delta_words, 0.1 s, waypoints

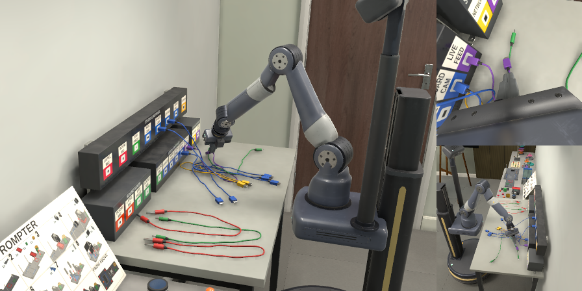R -2 706 1904, -21 81 54, 93 0 36, 0. Base. Camera 758, 1 34 94, 100 -3 0

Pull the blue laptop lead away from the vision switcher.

R right 32 up 34 near 17 tipnear 2 ccw 6 tipright 1 open 1 B501500500
